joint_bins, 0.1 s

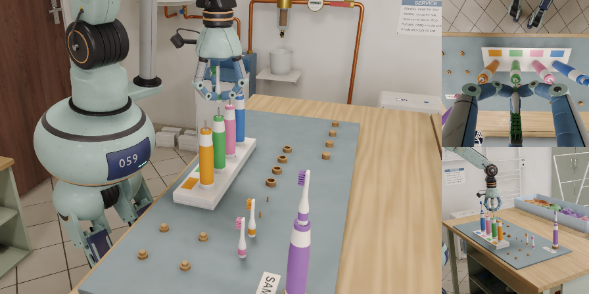R joints -3 1 120 -1 52 -77, 363 19 206, 0 0 -100, 16 99 0, 8, tips 0 -12 132, 10 6 132, -10 5 132. Torso joints 280. Base. Camera 895 -604 486, -58 69 -43, 76 64 0

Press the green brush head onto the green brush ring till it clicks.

128 128 128 128 128 128 0 128 128 128 128 128 128 128 128 128 128 128 128 128
